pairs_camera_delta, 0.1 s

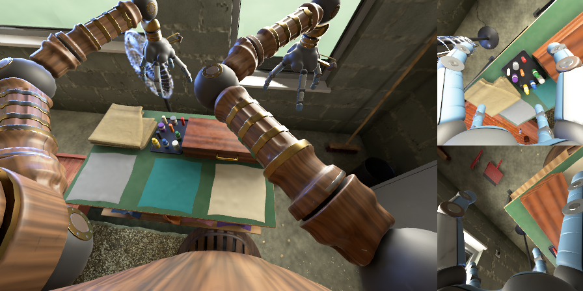R 310 -259 736, 1 51 86, -100 1 1, 186, tips 0 -104 180, 144 0 160, 0 102 181, -144 0 160. L -248 -320 806, 0 54 84, 100 6 -4, 195, tips 0 110 179, 110 0 179, 0 -110 179, -110 0 179. Camera 1632, 0 -53 -85

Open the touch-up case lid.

R: position x=-11 y=+7 z=-3 rotation rx=+0.9 ry=-0.5 rz=-2.7 grip=-15 thumb thumb_x=+0 thumb_y=+10 thumb_z=+2 index index_x=-2 index_y=+0 index_z=+1 middle middle_x=+0 middle_y=-15 middle_z=+3 ring ring_x=+2 ring_y=+0 ring_z=+1 | L: position x=+0 y=+0 z=+0 rotation rx=+0.1 ry=+0.0 rz=+0.0
